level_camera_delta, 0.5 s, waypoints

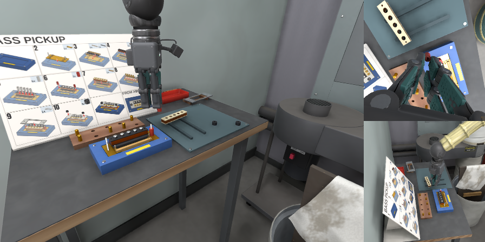R -80 172 473, 1 100 1, -4 1 -100, 11. Camera 274, 0 44 90, 100 -1 0

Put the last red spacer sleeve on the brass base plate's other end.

R409504395498433500496
